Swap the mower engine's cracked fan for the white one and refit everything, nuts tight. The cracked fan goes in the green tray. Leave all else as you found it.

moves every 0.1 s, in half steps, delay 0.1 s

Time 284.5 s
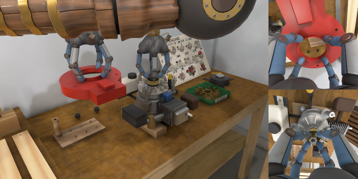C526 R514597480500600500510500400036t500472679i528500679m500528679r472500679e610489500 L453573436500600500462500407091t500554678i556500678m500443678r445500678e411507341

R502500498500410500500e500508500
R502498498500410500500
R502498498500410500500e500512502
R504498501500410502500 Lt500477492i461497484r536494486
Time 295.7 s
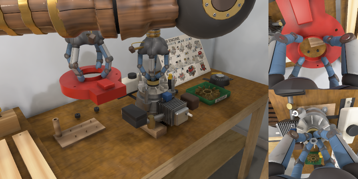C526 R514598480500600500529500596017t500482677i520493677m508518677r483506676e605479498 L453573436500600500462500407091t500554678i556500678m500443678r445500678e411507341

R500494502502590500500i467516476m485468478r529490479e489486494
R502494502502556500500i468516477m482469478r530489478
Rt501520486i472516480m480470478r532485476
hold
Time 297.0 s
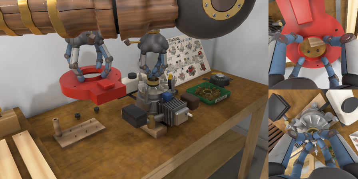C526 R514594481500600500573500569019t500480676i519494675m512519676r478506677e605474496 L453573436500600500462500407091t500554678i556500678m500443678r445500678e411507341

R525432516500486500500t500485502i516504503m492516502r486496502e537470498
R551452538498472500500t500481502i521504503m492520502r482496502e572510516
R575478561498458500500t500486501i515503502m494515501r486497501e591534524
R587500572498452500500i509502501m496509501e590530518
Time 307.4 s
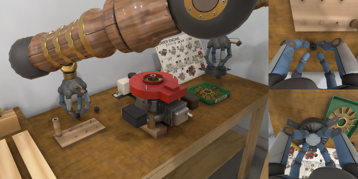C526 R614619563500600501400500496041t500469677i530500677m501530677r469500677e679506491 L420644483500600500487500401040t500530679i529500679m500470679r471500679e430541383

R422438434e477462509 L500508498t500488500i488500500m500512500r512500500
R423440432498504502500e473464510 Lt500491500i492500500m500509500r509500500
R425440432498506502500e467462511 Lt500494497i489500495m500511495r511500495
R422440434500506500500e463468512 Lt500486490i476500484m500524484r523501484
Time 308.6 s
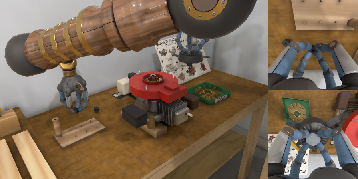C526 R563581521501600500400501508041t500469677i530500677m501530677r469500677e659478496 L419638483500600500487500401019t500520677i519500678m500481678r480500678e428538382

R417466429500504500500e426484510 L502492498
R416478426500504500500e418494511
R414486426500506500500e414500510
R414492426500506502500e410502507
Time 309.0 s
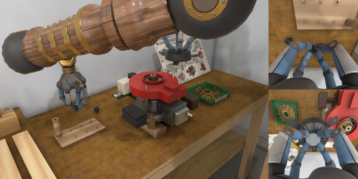C526 R544574506500600500401500512041t500469677i530500677m501530677r469500677e644473498 L419636483500600500487500401019t500520677i519500678m500481678r480500678e427537382

R416494426500504502500e409506505
R418496425500504500500e407512502
R420500427500504500500e408514498
R435516443500504502500e423520497
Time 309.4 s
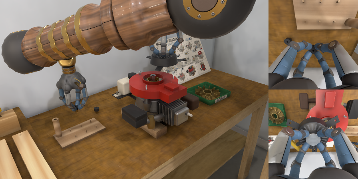C526 R524574490501600500401501516041t500469677i530500677m501530677r469500677e624473498 L419636483500600500487500401019t500520677i519500678m500481678r480500678e427536382

R456532460e443524498
R480540479e465528501
R499540494e485530505
R504522499 Lr534501476
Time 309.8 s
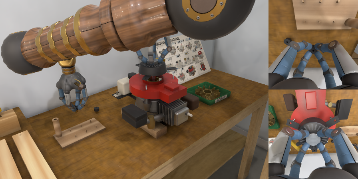C526 R513580480501600500402501518041t500469677i530500677m501530677r469500677e611477498 L419636483500600500487500401019t500520677i519501678m500481678r480500678e427537382

R504504499
hold
hold
hold
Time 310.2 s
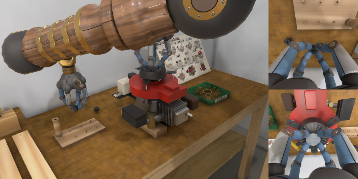C526 R513584480500600500402500518041t500469677i530500677m501530677r469500677e611479498 L419636483500600500487500401019t500520677i519500678m500481678r480500678e427536382

Ri468498481m501468481r532499481 L502498498
R506498501 L504498499
R508498502
L504496499
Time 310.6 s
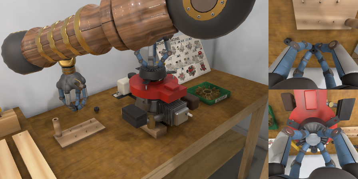C526 R513584480500600500402500518041t500469677i530499677m501530677r470500677e611479499 L419636483500600500487500401019t500520677i519500678m500481678r480500678e427537382

hold
hold
R502504498500502500500
R502512498500504500500
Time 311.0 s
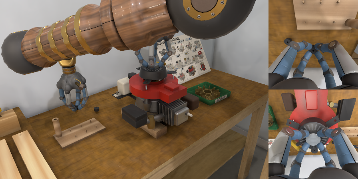C526 R514584481500600500402500518041t500469677i530499677m501530677r470500677e611479499 L419636483500600500487500401019t500520677i519500678m500481678r480500678e427537382

R502514498
R502512498
hold
hold
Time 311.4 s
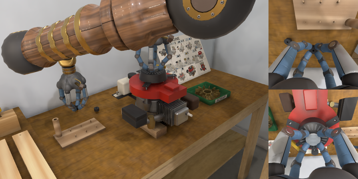C526 R514588481500600500402500520041t500469677i530499677m501530677r470500677e611481499 L419636483500600500487500401019t500520677i519500678m500481678r480500678e427537382

Li465498475r534502476
hold
R504498499 L505494497500496500500
R504504499 L514480485500480500500
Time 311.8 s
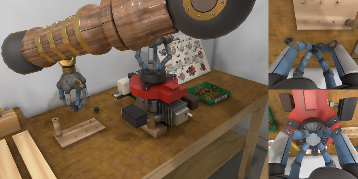C526 R514587481500600500402500519041t500469677i530499677m501530677r470500677e611481499 L419636483500600500488500401019t500520677i519500678m500481678r480500678e427536382

R502510498 L523464470500462502500
R502512498 L534446456500442500500e488528452
R502514498t500519490i473499485m501474485r526499485e490508500 L542434448500426500500e501568441
Rt500507496i489499495m500489495r511499495e492504500 L541432443500420500500e508572444
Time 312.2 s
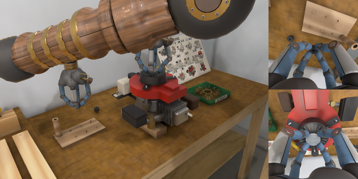C526 R514590481500600500402500519041t500469677i530499677m501530677r469500677e610483499 L425627476500600500523500403019t500520677i519500678m500481678r480500678e424538374

R502496498t500499500i500500501m500501500r499500500 L541430445498420500500
Rt500499500i501500500r499500500 L541430445498420498500
Rt500499500i501500500m500501500r499500500 L543432444498420498500
Rt500499499i502500499m500501499r499500499 L543432444498420500500e498514471
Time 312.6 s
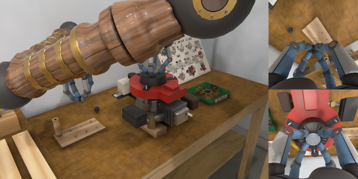C526 R514591481500600500402500519046t500466678i533499678m501532678r467500678e610483499 L433611463500600501575501434019t500520677i519500678m500481678r480500678e424549360

Rt500495500i505500500m500506500r495500500 L543432444498422500500e501512478
R502490498t500492500i509500500m500510500r492500500 L543430444498422498500e504518480
R502472498t500494501i507500501m500508501r493500501 L543430444498420498500e507520485
R504454501t500497501r495500501 L545432446497422497500e508518492
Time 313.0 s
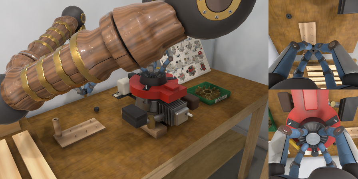C526 R514589480500600500402500519059t500460678i539499678m501539678r462500678e610482499 L442596451499600501599501489019t500520677i519500678m500481678r480500678e424553352

R509440506t500499501m499502501 L542434448497426497500e503508495
R513434513500502500500t500500501i499501501m499500501r500500501 L540438449498428500500e488482489
R528448539500506500500t500506500i494501500m500494500r506500500 L534448458498440500500e474454486
R547468568500510500500t500512500i488500500m500488500r511500500 L525460469498456498500e470438485
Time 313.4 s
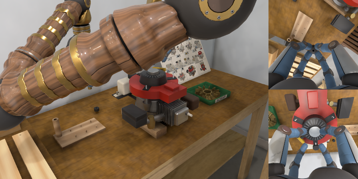C526 R515576483500600500402500521063t500459679i541500679m500541679r459500679e613476498 L450583440499600501590500544019t500520677i519500678m500481678r480500678e424554348

R559488587500510500500t500505499i493500498m500493498r507500498 L516476483497474497500e479454491
R562496591500510500500t500501500i499500500m500499500r501500500 L510490494
R561500593500512500500t500503500i497500500m500497500r503500500e552512505
R560502591500512500500t500508497i489500496m500490496r510500496e549508502
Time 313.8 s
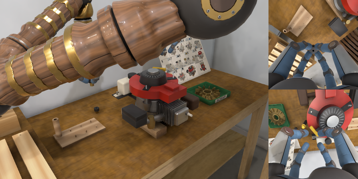C526 R528574502500600500404500528048t500466679i533500678m500534678r466500678e627474499 L453579436500600500582500558019t500520677i519500678m500481678r480500678e420545345

R561512587500512500500t500501500i500500501m500500501r500500501e542514503 L500498498500500500500
R560526583502514498500t500499501i501500501m500501501r499500501e534526505
R551548575502514498500t500508497i489500495m500489495r510500495e523538507
R543568565502514500500t500499501i500500501m500500501r499500501e514548509
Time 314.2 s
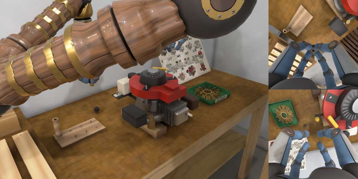C526 R541578521500600500407500538042t500469678i530500678m500531678r469500678e638477499 L453579436500600500582500558019t500520677i519500678m500481678r480500678e420545345

R536586551502514500500t500503499i495500498m500495498r505500498e504556511
R528594539502512500500t500509496i487500494m500488494r513500494e495562511
R522598531502512500500t500498501i504500502m500504502r497500502e494564509 Li465500474m499533477r534501475
R522600529502512500500e490568508
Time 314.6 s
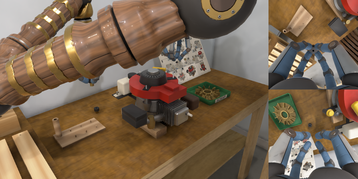C526 R548598533500600499412500547021t500478675i518500674m500519673r481500673e641488501 L453579437500600499582500558019t500520677i519500678m500481678r480500678e420545345

R520592523502508500500e490566506
R513580515502506500500m500504502e487554503
R508572508502504500500e485548503
R505566503i501500500e485550501
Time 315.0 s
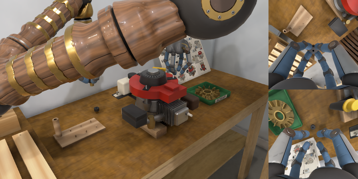C526 R551618538500600500415500552040t500470679i529500679m500530679r471500679e640501502 L453579437500600499582500558019t500520677i519500678m500481678r480500678e420545345

R502556500e484544500
R500548498e482538500
R501526496e488522499
R502506498
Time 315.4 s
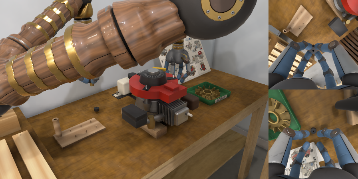C526 R552630538500600500415501552040t500470679i529500679m500530679r470500679e637510503 L453579437500600499582500558019t500520677i519500678m500481678r480500678e419545345

hold
hold
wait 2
R500498498
R498498498
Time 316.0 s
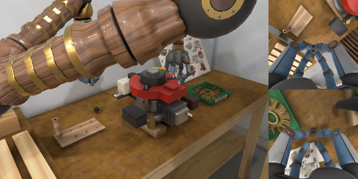C526 R552631538500600500415500553040t500470679i529500679m500530679r470500679e637510503 L453579437500600499582500558019t500520677i519500678m500481678r480500678e420545345

hold
hold
R502522498 L517496518e489466522
R502544500 L534492542500498500500e480428545
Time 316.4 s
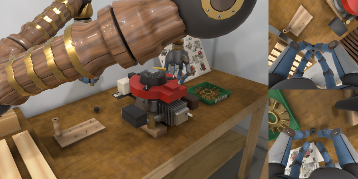C526 R551631538500600500415500553040t500470679i529500679m500530679r470500679e637510503 L453579437501600499582500558019t500520677i519500678m500481678r480500678e420545345

R502552500 L549490566e481402569
R504548501 L560488581500496500500e489388588
R502542498 L567486588e506408604
R502536498t500502500i497500500m500497500r502500500 L570484591502496498500e524454608
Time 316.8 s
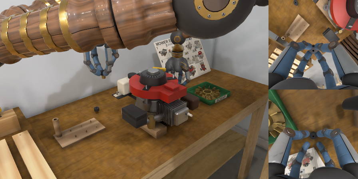C526 R552642538500600500415500553040t500470679i529500679m500530679r470500679e634518502 L464577452500600498580501559019t500520677i519500678m500481678r480500678e416525359

R503522497t500508500i492500500m500491500r508500500 L570486591e536484608
R503508497t500512500i488500500m500487500r512500500 L570486591502498498500e544490608
Rt500512500i489500500r512500500 L568486591502496500500e551492605
Rt500505497i491500495m500490495r509500495 L568486591e556492600
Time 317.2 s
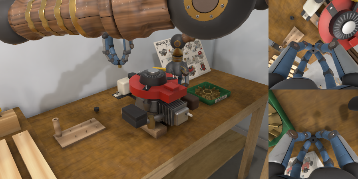C526 R552647538500600500415500552024t500478679i522500680m500522680r478500680e633521502 L479574473501600498579501561019t500520677i519500678m500481678r480500678e423517383

Rt500513490i478500485m500477484r521500485 L570488591504498501500e561488597
R500498498t500522484i466500475m500465474r532500476 L569492589504496501500e564492590
R500488498t500523484i466501475m499466475r532500477 L557506574e559500574
R500476498i466503475 L543524556502498500500e549508556
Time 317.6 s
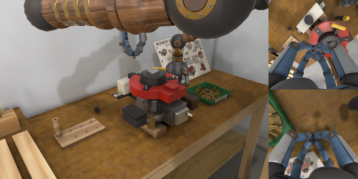C526 R552646538500600500415500552020t500480677i521498678m502519678r481501677e633521502 L494573493500600499577501563019t500520677i519500678m500481678r480500678e437514404

R498466498m496467476r530498479 L524548532e530526529
R498456498t500522486 L510560510e516540510
R499456496r530497479 L500558498e505538497
R499462496 L499548496502500498500e503530497
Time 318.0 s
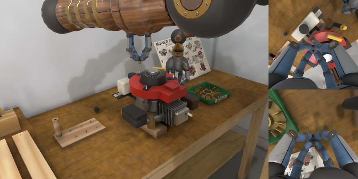C526 R552639538500600500415500553019t500480677i520498678m502519678r481501676e635516502 L499584499500600499577501564019t500520677i519500678m500481678r480500678e444518412

R498478498 L498526498e502518498
L498508498
Ri466504475r530497479
hold
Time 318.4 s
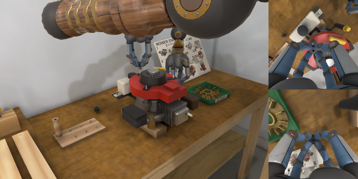C526 R552636538500600500415500552019t500480677i520498678m502519678r481501676e636513502 L499589499500600499577500564019t500520677i519500678m500481678r480500678e444522411

hold
hold
R499498496 L499496496i465499475m500532478r534501476
L497496495
Ri466505475m496467476r530496479
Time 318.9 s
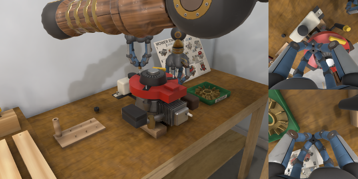C526 R552636538500600500415500553019t500480677i520499677m502519678r481501677e636514502 L499589499500600500577500564019t500520677i519500678m500481678r480500678e444522411

hold
hold
L500508498
L500516498
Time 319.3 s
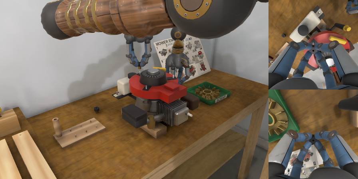C526 R552636538500600500415500552020t500480677i520500677m500520678r480500677e636514502 L499589499500600500577500564019t500520677i519500678m500481678r480500678e444522410

L500516498
L498512498
L499506496
hold
